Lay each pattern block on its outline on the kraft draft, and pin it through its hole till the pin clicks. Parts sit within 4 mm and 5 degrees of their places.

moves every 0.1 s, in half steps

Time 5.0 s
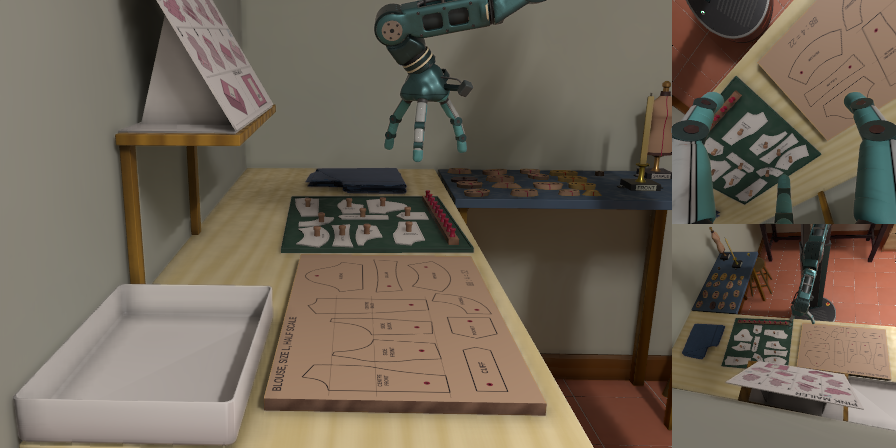C515 R542555589500600500404500471148t500416653i573542653m427542653e587476574

hold
R498500500
R492502504498496504500
R482504510496490508500
R472502516496482512500e506534508
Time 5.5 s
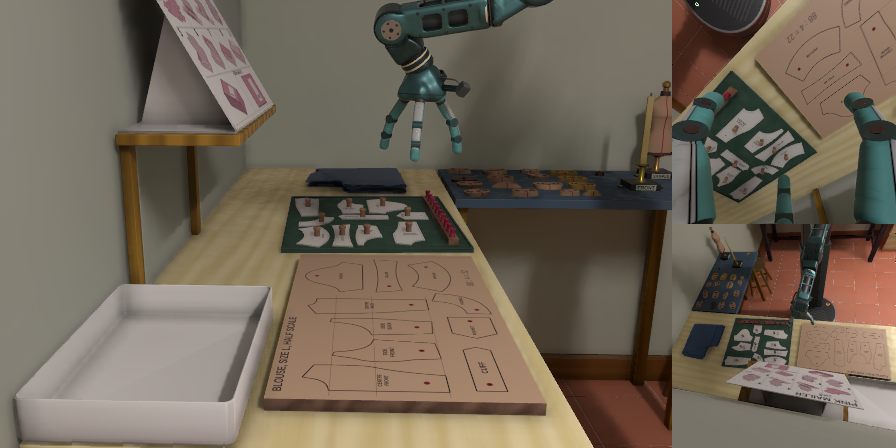C515 R539555590496600498406496467148t500416653i573542653m427542653e587478574

R468502520496478514500e512550508
R468500522496478516500e512548510
R476500520496480514500
R482498516498484512500
R490498510500490508500
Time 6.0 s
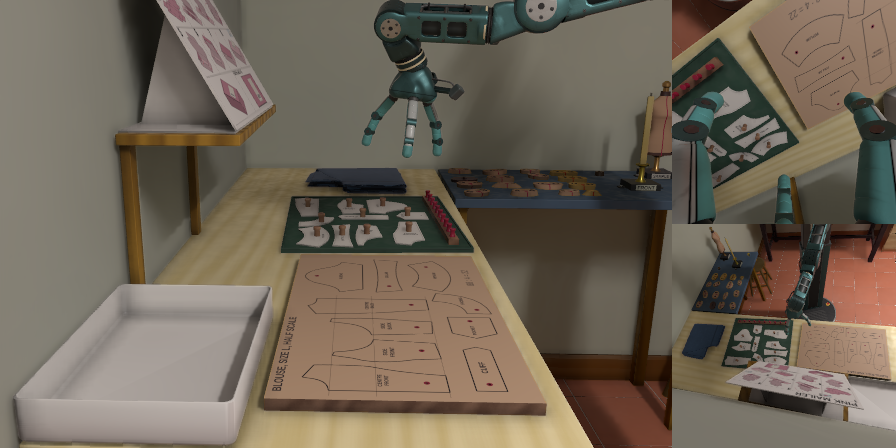C515 R533555595485599494414484452148t500416653i573542653m427542653e590489577

hold
R500500502500498500500
hold
R500498500
Rt500503500i498499500m502499500
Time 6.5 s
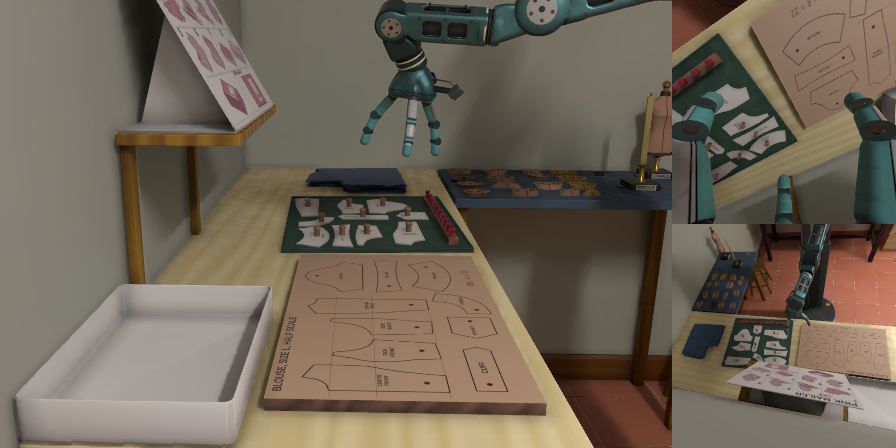C515 R532555595485599493415484450148t500416653i573542653m427542653e591490577

R500500500494500502500t500508500i493496500m507496500
R498500502484498504500t500512500i490494500m510494500
R494498506476494510500t500510500i490494500m510494500
R486496510472490516500t500508500i491495500m509495500
R472500518478482528500t500505500i491495500m509495500
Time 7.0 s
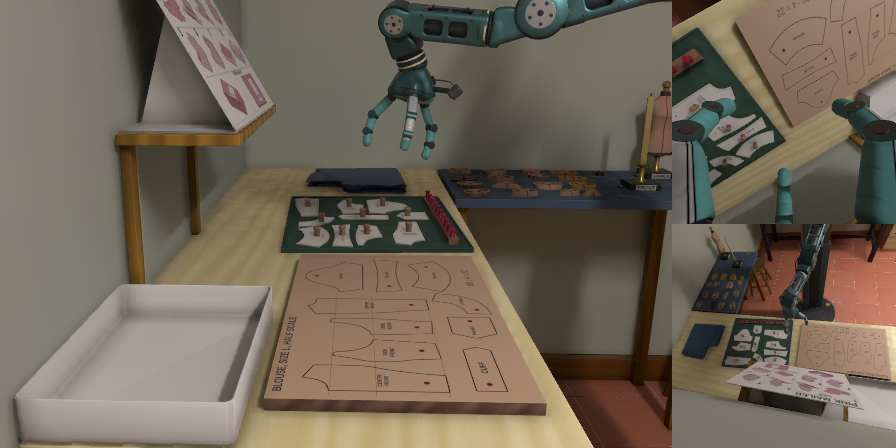C515 R531555595479595479418471451124t500429653i561535653m439535653e592492582

R454500523490474538500t500505500i491495500m509495500
R448506523511472542500t500506500i491495500m509495500
R446508521527474540500t500507500i491495500m509495500
R448512517536476536500t500508500i490494500m510494500
R450512517542480531500t500508500i490494500m510494500
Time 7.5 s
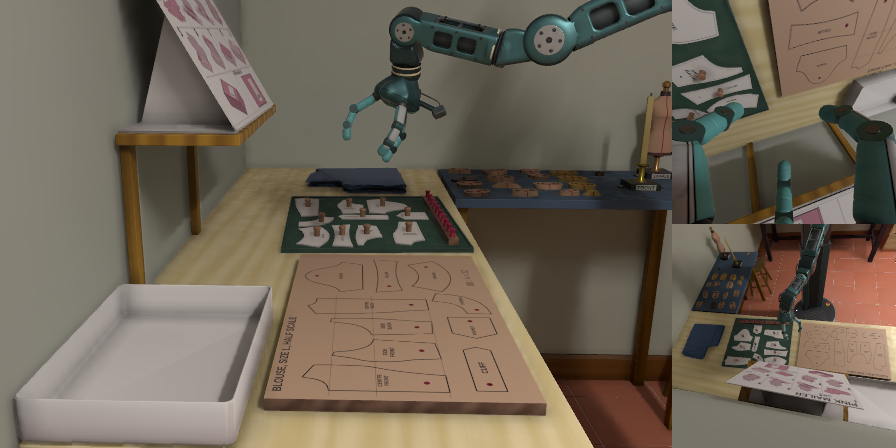C515 R518556601455587480445455430097t500439653i547527653m453527653e597503582

R454512513548482527500t500508500i490494500m510494500
R462514506550484519500t500508500i490494500m510494500
R482524490548488505500t500508500i489494500m511494500
R506534472540492489500t500509500i489494500m511494500
R541542451516502472500t500512500i489494500m511494500
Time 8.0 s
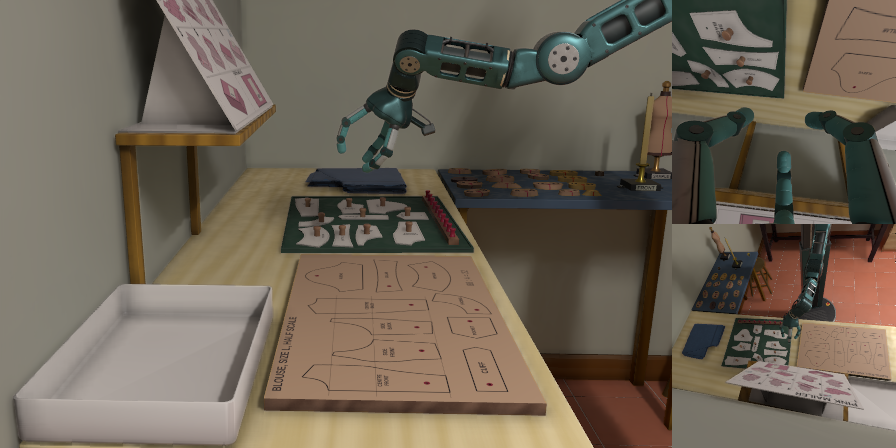C515 R512562600449586509460485410062t500453653i531518653m469518653e600511571

R567542441490512462500t500512500i490494500m510494500
R585542435473518456500t500513500i495497500m505497500
R587542431469518458500t500513499i496498499m504498499
R579548423482514468500t500503499i496498498m504498498
R569558415498504480500t500508497i487492495m514492495
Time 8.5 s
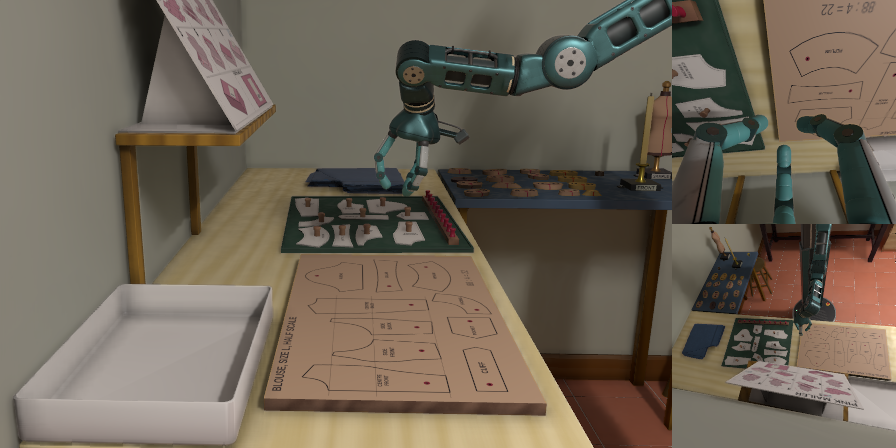C515 R531573585477597498445486418039t500469652i523513652m477513652e600513566

R555564413510494492500t500504500i499500500m501500500
R543562417512490500500t500503501
R543550429502496498500t500502501
R545536445492504494500
R538522466492508494500
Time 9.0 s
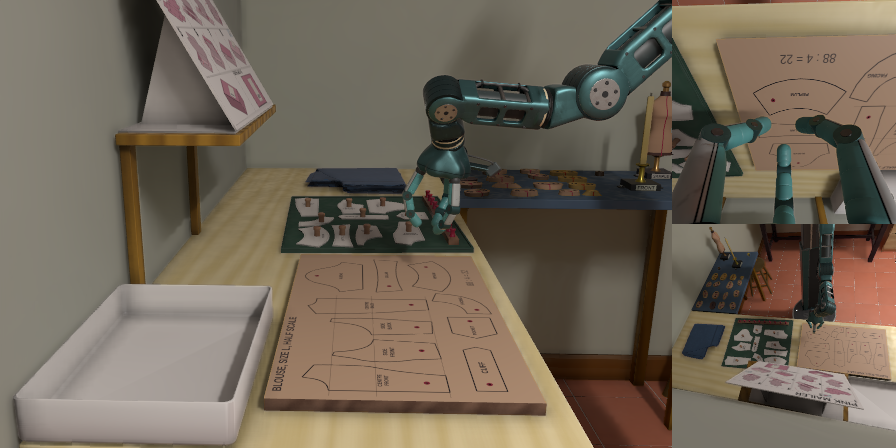C515 R545587564482598501445491417034t500474652i521512652m479512652e610525556

R524514480496506498500
R510504490
R504502494500502500500
hold
R500500500
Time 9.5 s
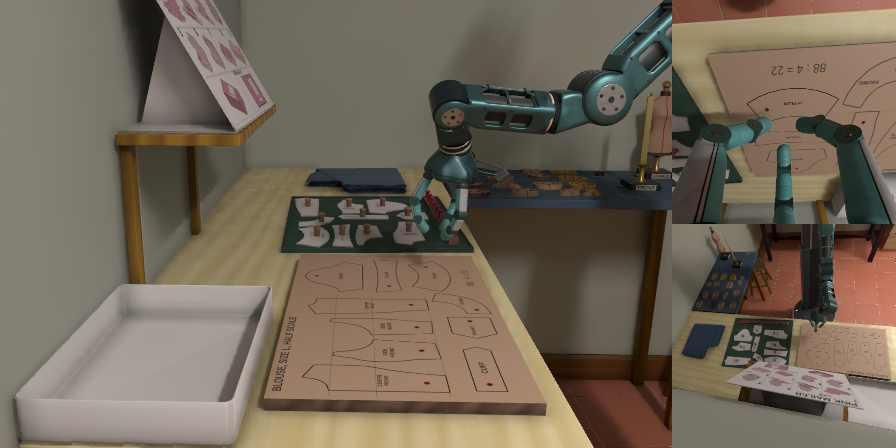C515 R547588562483598501443491418034t500474652i522512652m478513652e612527554

hold
B500500494
B500500482
B500500468
R500500504 B500500455
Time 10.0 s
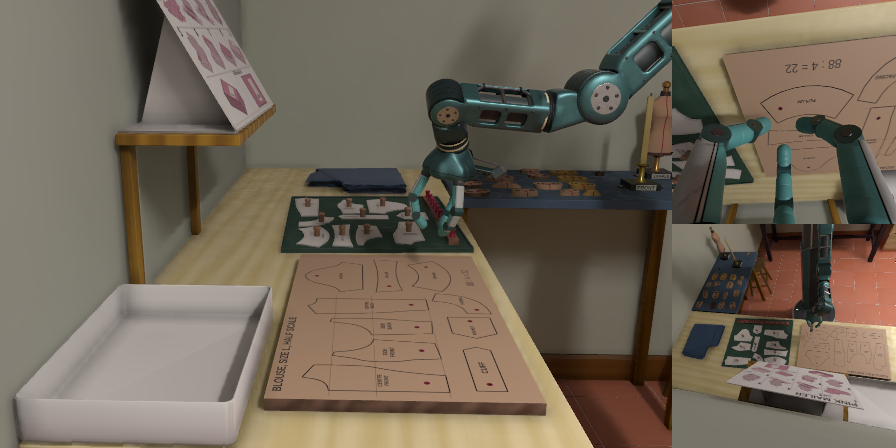C515 R547588571483598502439491422034t500474652i522512652m478513652e612527558

B500500445
R500500504 B500500435
R500500502 B500500428
B500500423
B500500420
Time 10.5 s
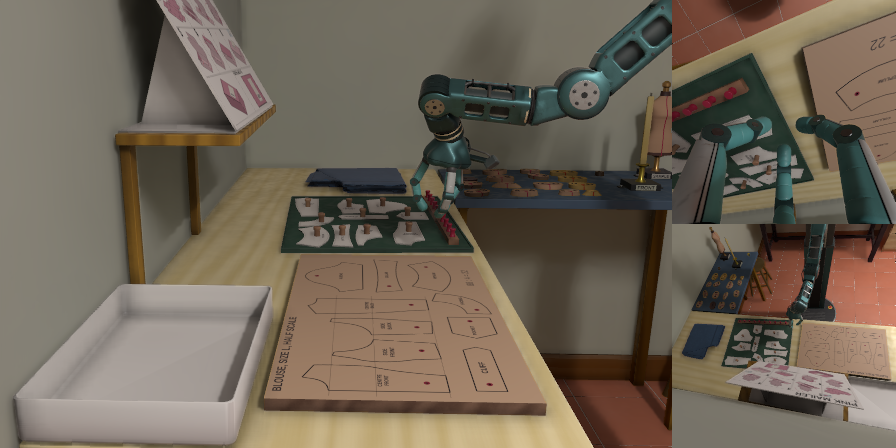C515 R552588606484598506421491439034t500474652i522512652m478513652e612527576

B500500419
B500500420
B500500423
B500500430
B500500438
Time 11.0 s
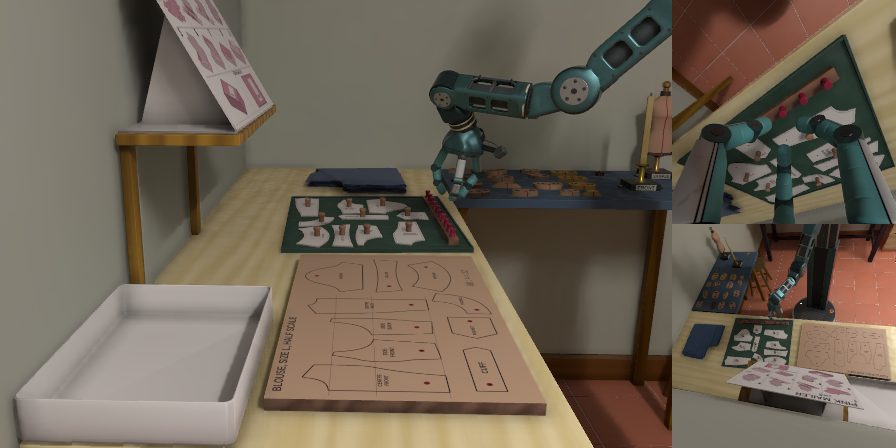C515 R568588642486598510408490462034t500474652i522512652m478513652e618527597

B500500449
B500500459
B500500472
R499500498 B500500485
R497500497 B503500495
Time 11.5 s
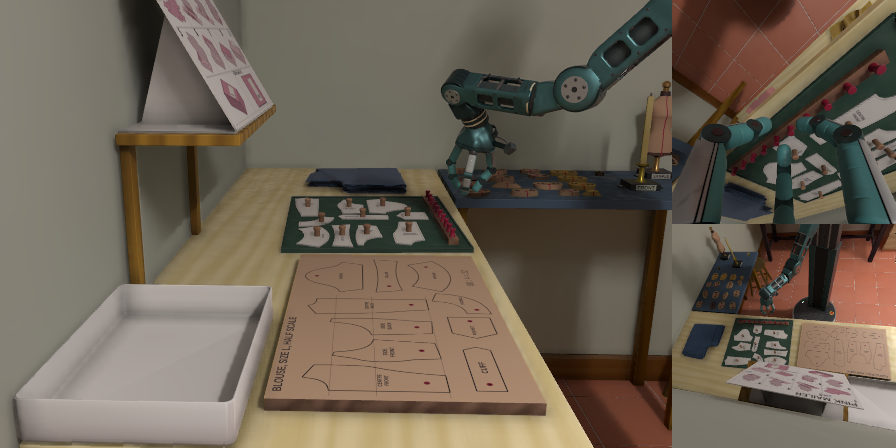C515 R577588654487598511404490473034t500474652i522512652m478513652e623527607

B512500496
B526500492
R496502501 B539500486
B549499482
B557499478
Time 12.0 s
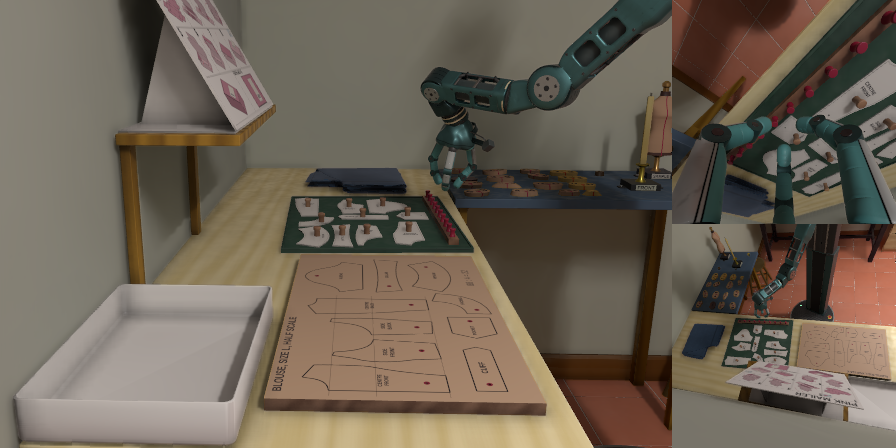C515 R565588666487598512403490477034t500474652i522512652m478513652e611527614

R498504504 B564499476
R501500501 B568499476
B568498474
B565498475
B561499478
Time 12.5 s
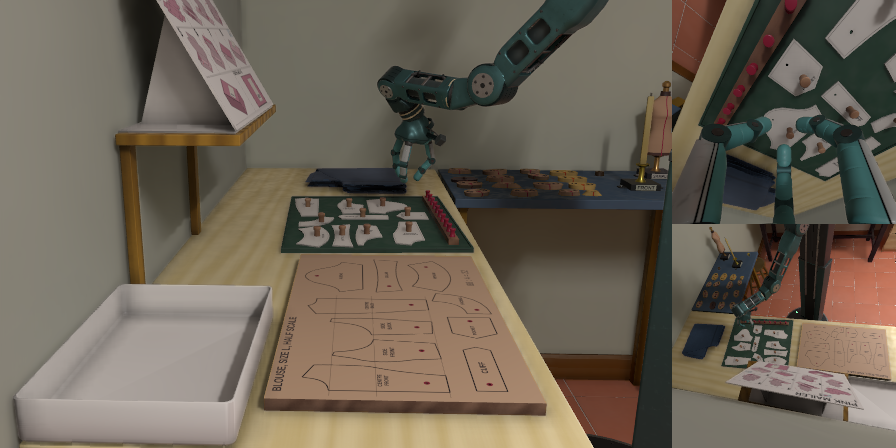C515 R543588691489599513401491486034t500474652i522512652m478513652e585527635

B554499483
B544499484
B532499487
B520500494
hold
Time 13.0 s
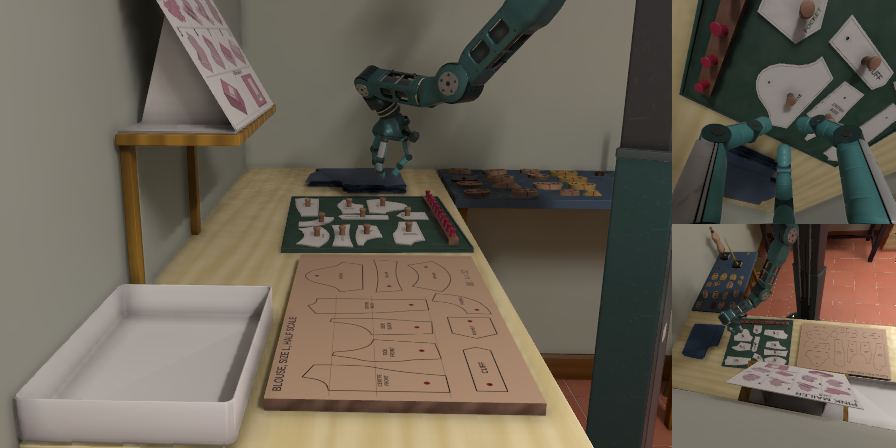C515 R532589705489599513401491490034t500474652i522512652m478513652e570527649

hold
hold
R501498498
hold
hold
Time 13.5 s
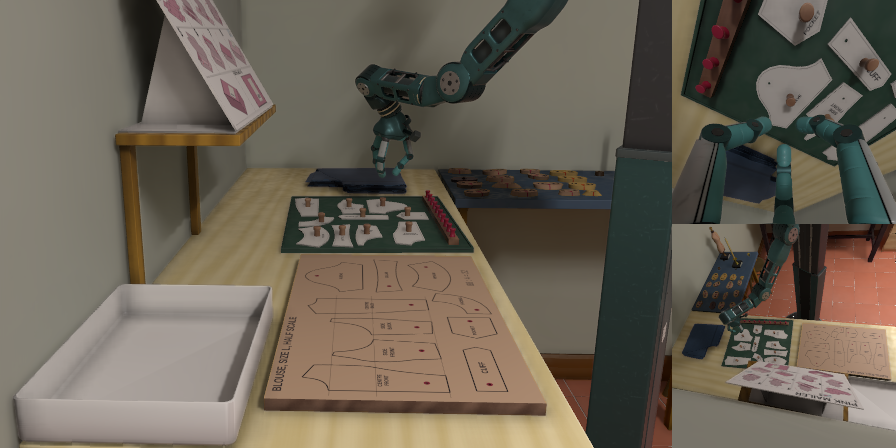C515 R533588704489598514401490490034t500474652i522512652m478513652e570527649

hold
hold
hold
E504500
E522501
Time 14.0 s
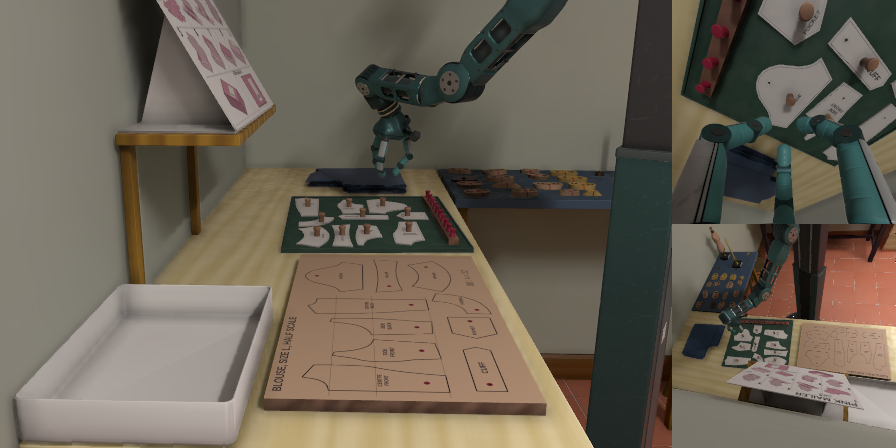C515 R533588704489598514401490490034t500474652i522512652m478513652e569527649

E552502
E587504
E617505
E635506
E637506
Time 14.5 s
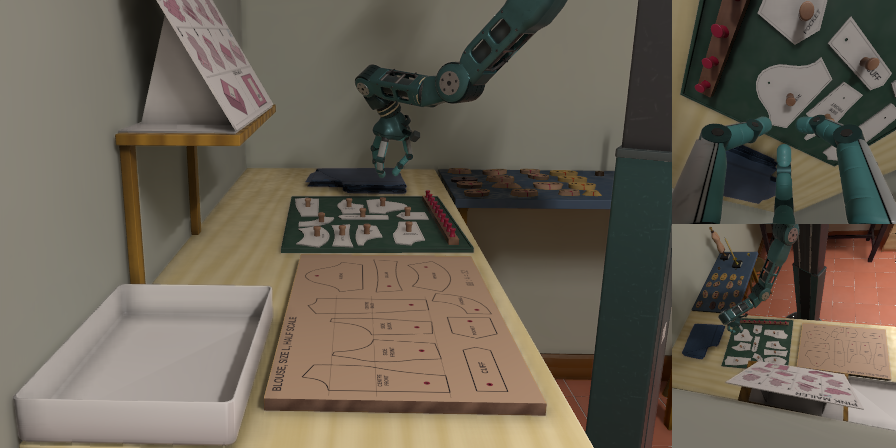C515 R533588704489598514401490490034t500474652i522512652m478513652e569527649

E623506
E594504
E557503
hold
hold
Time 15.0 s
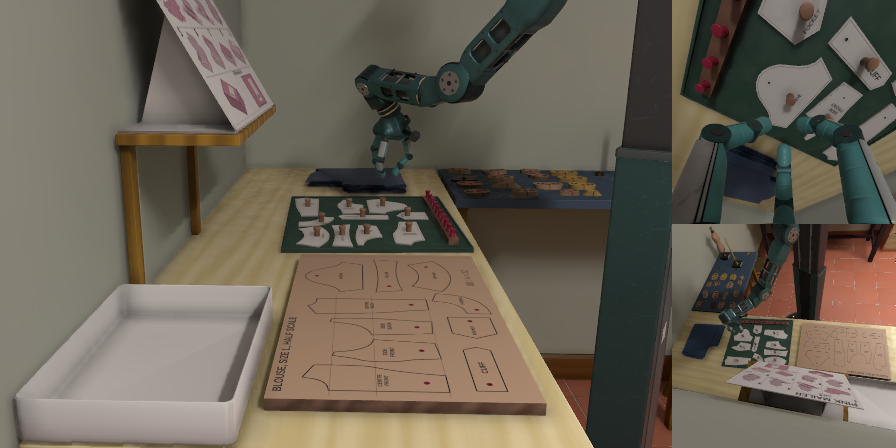C515 R533588704489598514401491490034t500474652i522512652m478513652e569527649

hold
hold
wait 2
R502506494496500498500
R504516488492502496500
R505532484494504498500
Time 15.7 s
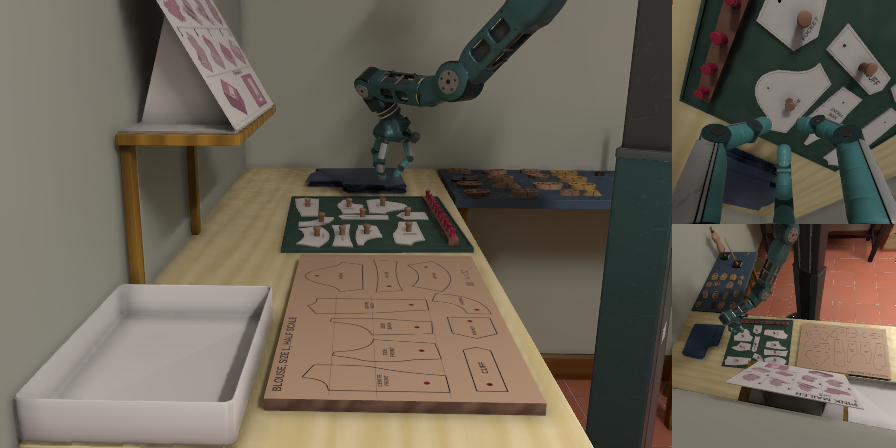C515 R533590703491599510401492491034t500474652i522512652m478513652e569526650

R501546482500506502500
R499544486506506506500
R494530494512504510500
R494516500512504510500
R496510500508502508500
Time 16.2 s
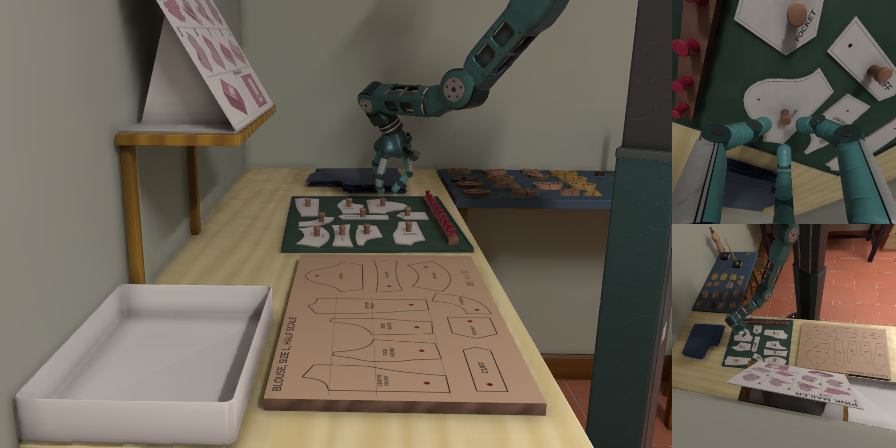C515 R532598701485597517401486494034t500474652i522512652m478513652e571530646

hold
R498502502502500502500
hold
R500500500
R500502500t500502500i498499500m502499500
R498516500t500504500i496498500m504498500
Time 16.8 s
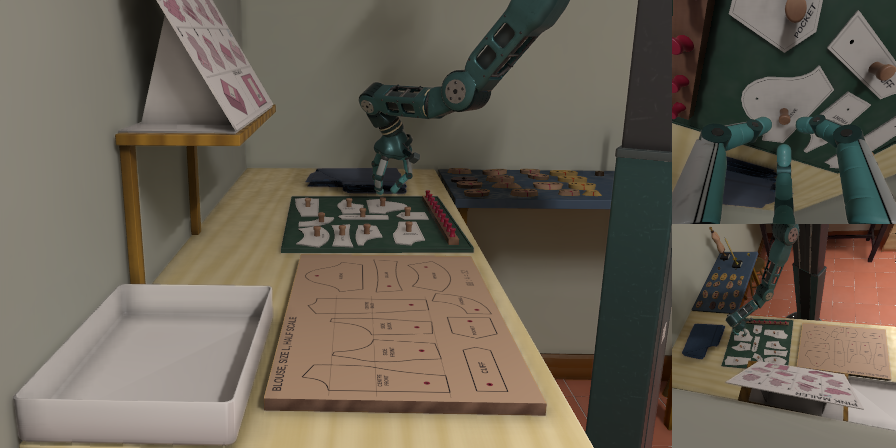C515 R532599701484597518401485494034t500475652i522512652m478512652e572531645

R496532500
R496536500t500504500i496498500m504498500
R496532502t500504500i496498500m504498500
R498522500t500504500i496498500m504498500
R500514500t500504500i496498500m504498500
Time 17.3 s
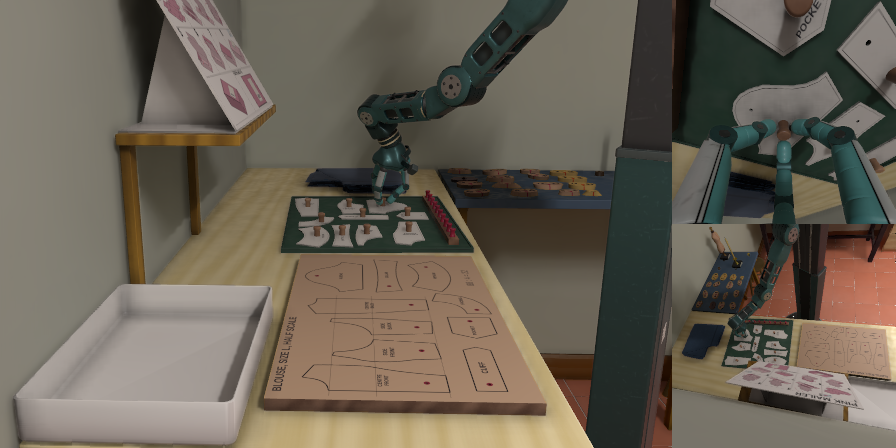C515 R531606701484597518401485494022t500480652i516510652m483510652e570529647

Rt500504500i496498500m504498500
Rt500504500i496498500m504498500
Rt500504500i496498500m504498500
Rt500502500i496498500m502499500
Rt500503498i496497497m505497497
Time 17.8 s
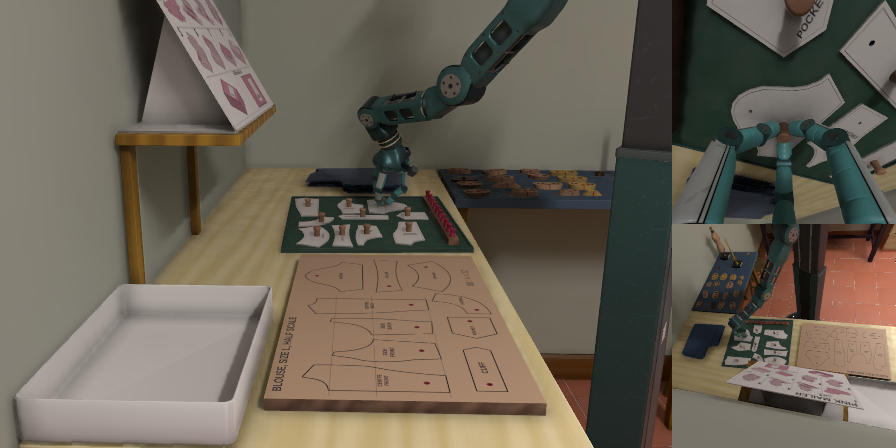C515 R531607701484597518401485494013t500485653i512507653m487507653e570529647

Rt500506496i491495494m509495494
R500498500t500509495i488493492m513493492
R500494500m511494493
R500480500i490494494m510494494
R500466498
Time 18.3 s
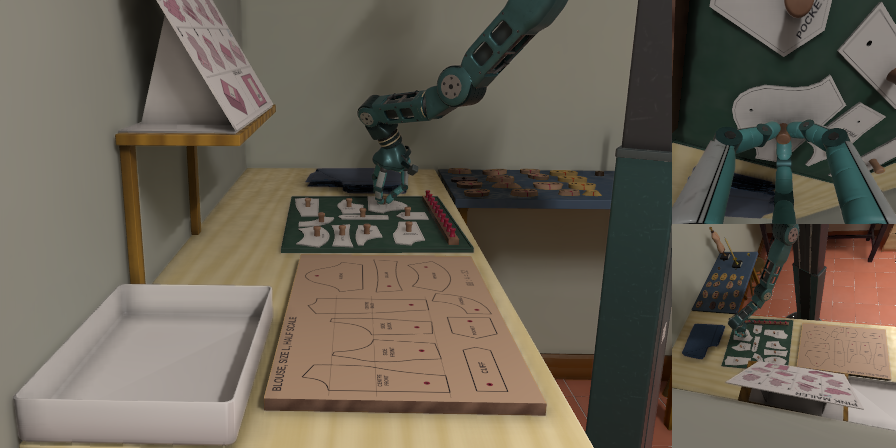C515 R531606701484597518401485494010t500486651i511506651m489506651e570529647

R498444498500498498500m510494495
R494430492500492498500
R479430471500474494500
R464444447498456490500
R457466432498444488500
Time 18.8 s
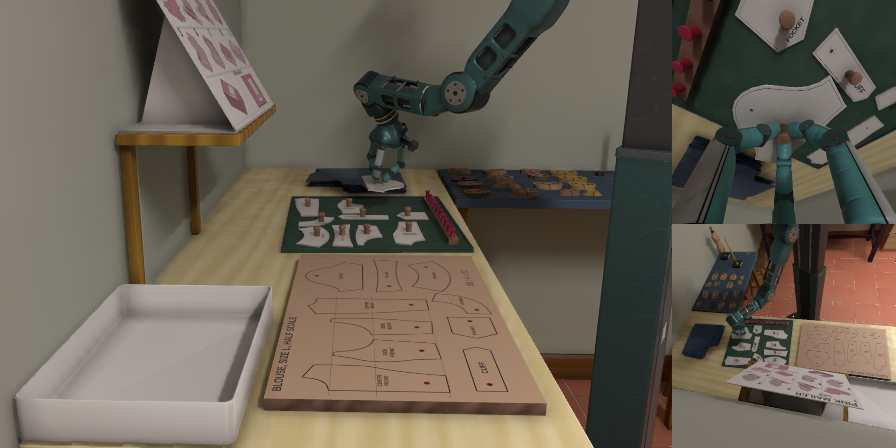C515 R529591697484597517402487482009t500486651i511506651m489506651e571532642

R457486426498442490500
R461496424498442490500
R463498421498442492500
R465498417498442492500
R469498413498442492500
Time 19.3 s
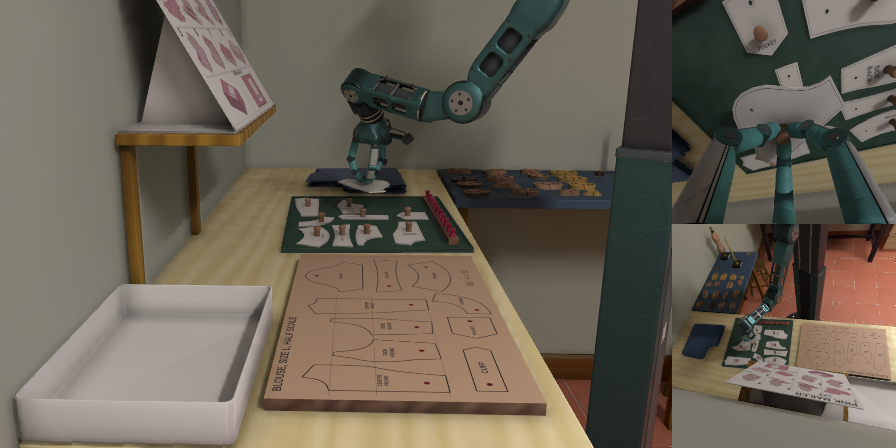C515 R517588675488599507426496432009t500486651i511506651m489506651e570536630

R472498407500442492500
R476498403500442494500
R478498399498442494500
R480498399498442494500
R482500397498442494500
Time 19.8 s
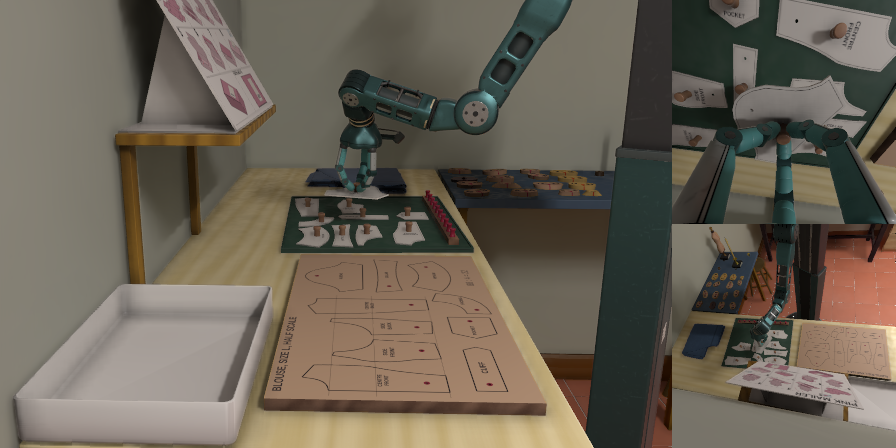C515 R511587650492600501469499405009t500486651i511506651m489506651e574541618

R482500395498442494500
R482500395498442494500
R482502397500442496500i491493495m509494495
R484502399500442496500
R484500401498442496500i491493495m509493495
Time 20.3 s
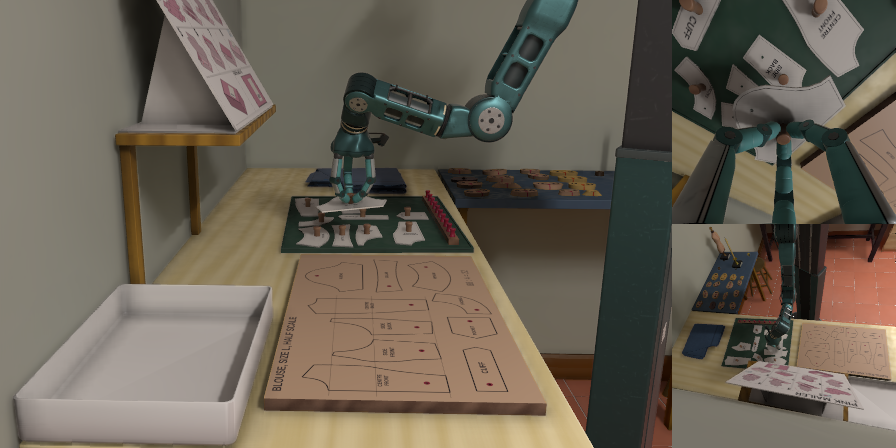C515 R507588626497600499516500401009t500486651i511506651m489506651e577543608

R482500403498442498500i491493495m509493495
R482502403498442500500i491493495m509493495
R484504403498440500500i491493494m509493494
R488504405498440498500i491493494m509493494
R488502405500442500500i491493494m509493494
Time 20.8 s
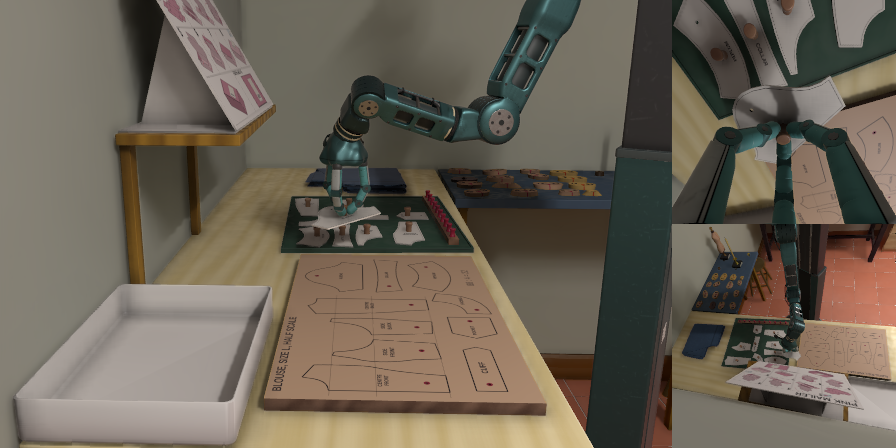C515 R503588598501600498568498426009t500486651i511506651m490506651e578543601

R490500404500442500500i491493495m509493495
R492502402498442500500i492493495m509493495
R494502402498442500500i492493495m508493495
R496508402498444500500i491493495m509493494
R498512404498446502500i492493495m509493494
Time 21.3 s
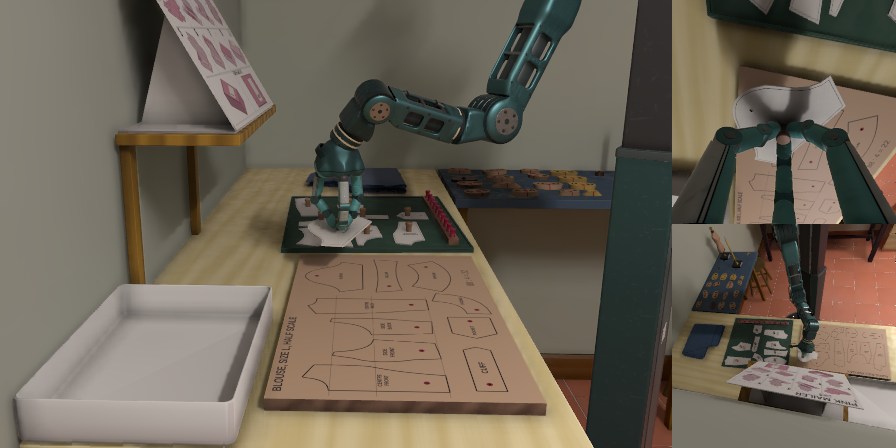C515 R501589576502600499594498465009t500486651i511506651m489506652e577541594

R499518416498452502500i492493495m509493494
R503524434498462500500i492493495m508493495
R502528456498474500500i492493495m508493495
R501526474498486500500i492492495m508493495
R500516490498494500500i492492495m508493495
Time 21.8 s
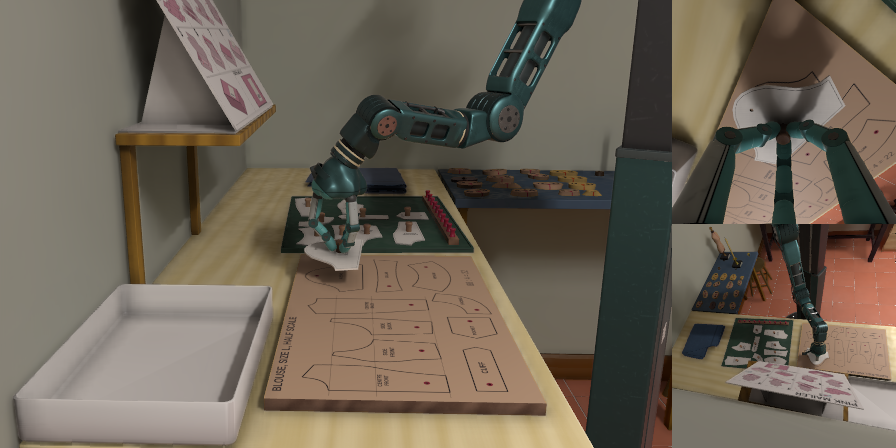C515 R501595558502600499600498499009t500486651i511506651m490506651e576540590

Ri492492495m508493495
Ri492492495m508493495
Ri492492495m508493495
R500502500i492492495m508493495
R502518500500496500500i492492495m508493495
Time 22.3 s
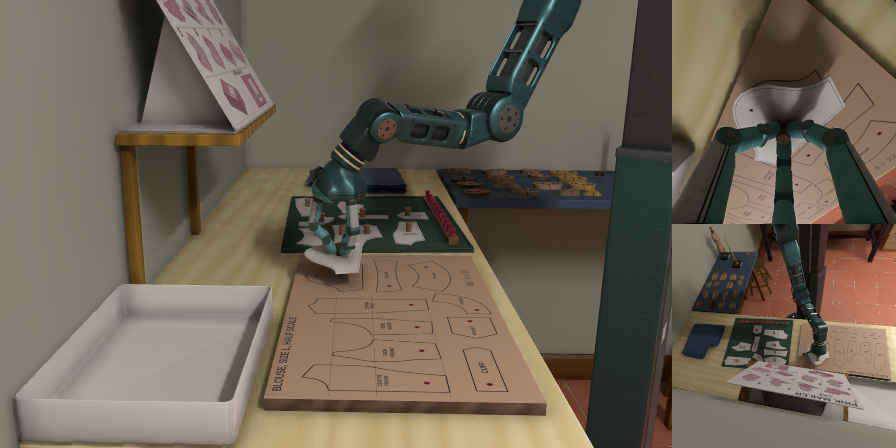C515 R501596557502600498600498500009t500486651i511506651m490506651e576540590

R502534498500492500500i492492495m508493495
R504542500500490500500i492492495m508493495
R502536500i492492495m508493495
R502526500i492492495m508493495
R500514500i492492495m508493495
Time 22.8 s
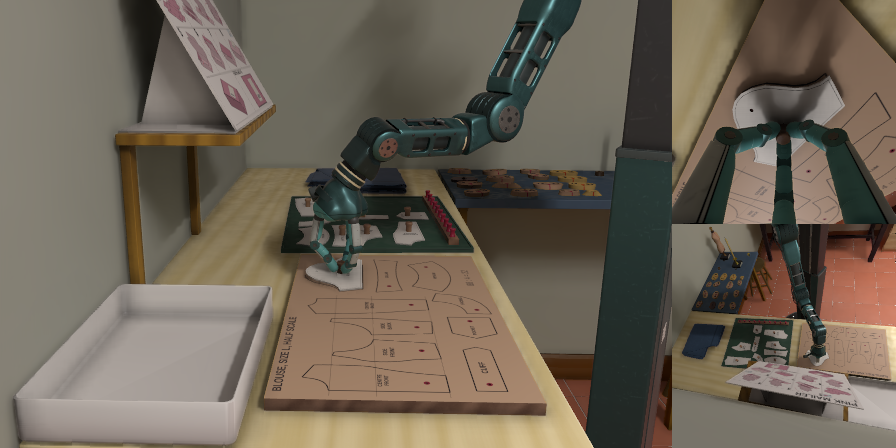C515 R502605557502600498600498505009t500486651i511506651m490506651e576540590

R500506500i492492495m508493495
Ri492492495m508493495
Ri492492495m508493495
Ri492492495m508493495
Rt500506497i494494496m506494496
Rt500502499i498498499m502498499
Rt500499500i501500500m499500500
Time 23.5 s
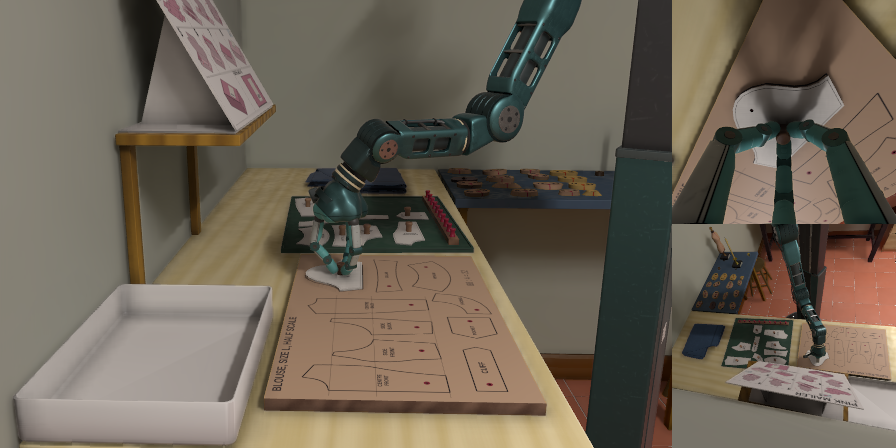C515 R502605557502600498600498505010t500486651i511506652m489506652e576540590

Rt500499500i501501500m499501500
Rt500498500i502501500m498501500
Rt500498500i502501500m498501500
Rt500496500i503502500m497502500
Ri504502500m495503500
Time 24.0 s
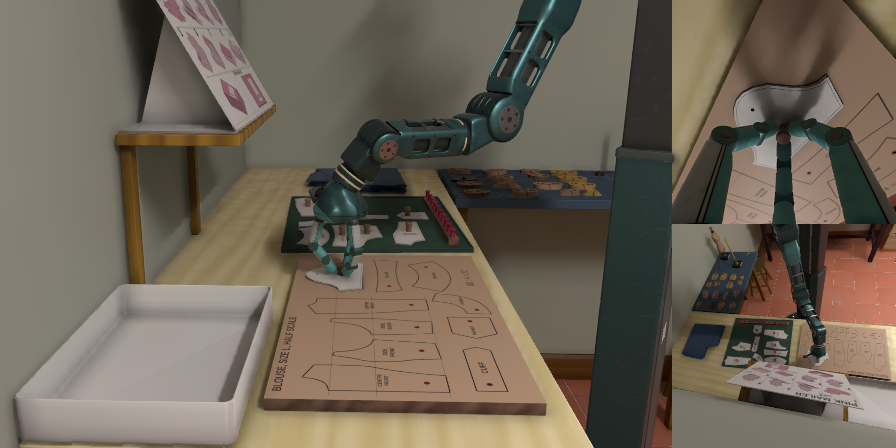C515 R502605557502600498600498505017t500482652i514508652m486508652e576540590

Ri504502500
Rt500498501i503502501m496502501
R500496500
R500480500
R500462504
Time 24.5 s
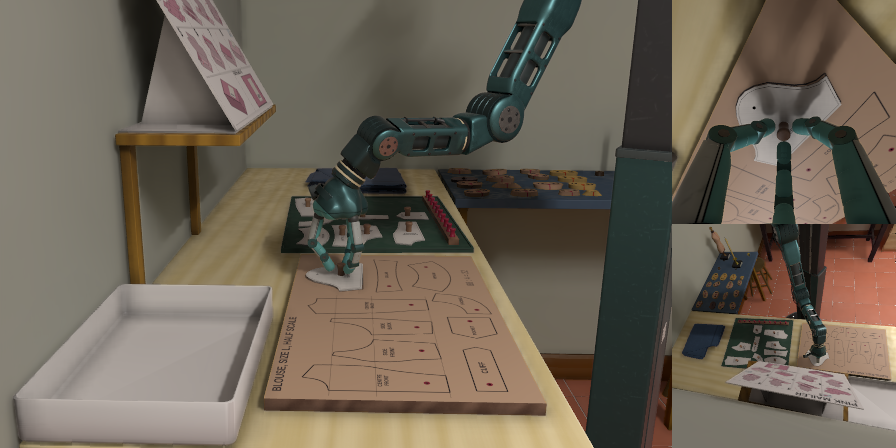C515 R502603557502600498600498505025t500479653i518510653m482510652e576540590

R503444520500504500500
R508438544500512498500
R517452585500522498500i501500500
R524474617502532498500
R531492635502536498500
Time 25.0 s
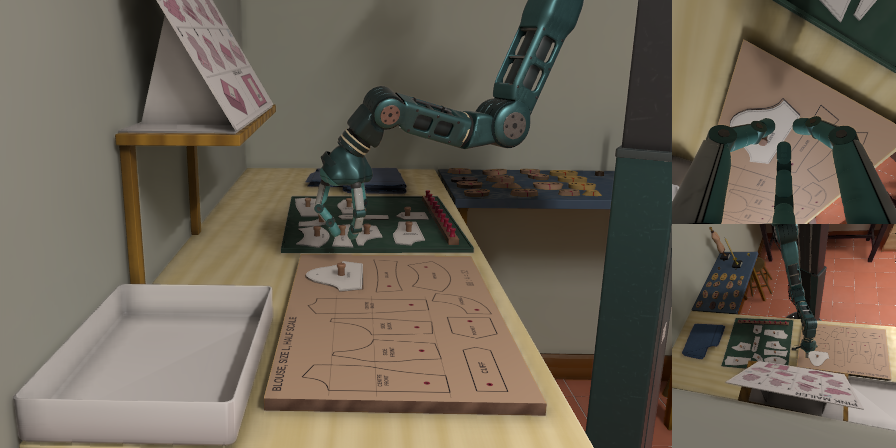C515 R505592576502600498599498488026t500479653i518511653m482510652e581544597

R533498635502538498500
R537502636502538498500
R539502634502538498500
R541502634502536498500
R543500632504536498500
